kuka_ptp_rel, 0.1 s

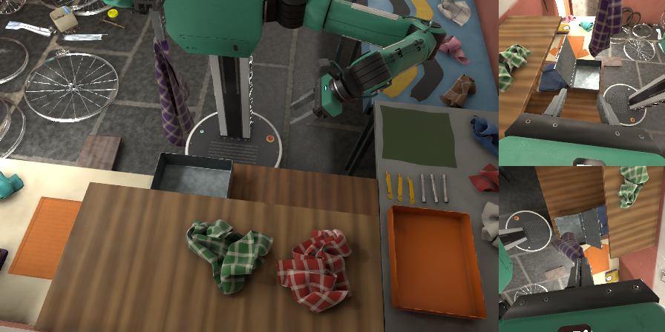R joints 137 23 -85 98 -58 102 -10, 442 -37 730, 26 1 -96, 96 -1 26, 1. L joints 81 77 -58 115 127 -75 -53, 487 289 543, 14 -71 -69, -98 -1 -19, 59. Torso joints 752. Base. Camera 1037 246 1277, -46 -7 -88, -13 99 -1

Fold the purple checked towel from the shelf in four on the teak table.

R: PTP_REL {A1 0.07, A2 -0.28, A3 0.00, A4 -0.12, A5 0.04, A6 0.00, A7 0.13}
R: GRIP(0.5)
L: PTP_REL {A1 -0.11, A2 0.27, A3 0.03, A4 -0.03, A5 0.20, A6 0.00, A7 -0.31}
SET_base({forward -1.0, left 5.4, turn_left 0.00})
